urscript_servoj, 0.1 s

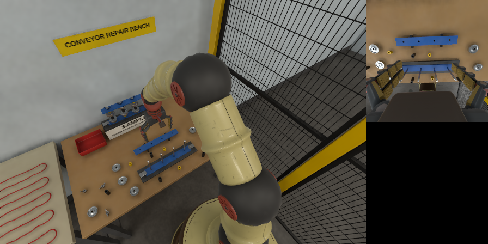R joints -14 18 24 95 1 44 -2, 580 139 186, -1 0 -100, 27 -96 -1, 132. Torso joints 273. Base. Camera 50 171 937, 59 -19 -79, -30 -95 0
servoj([-0.2439, 0.3115, 0.4116, 1.6575, 0.0091, 0.7610, -0.0349])
rq_move(0)
set_torso([0.273])
set_base([0.000, 0.000, 0.0000])

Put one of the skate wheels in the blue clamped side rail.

servoj([-0.2630, 0.3189, 0.4135, 1.6528, 0.0074, 0.7578, -0.0670])
rq_move(77)
set_base([0.000, 0.000, 0.0002])
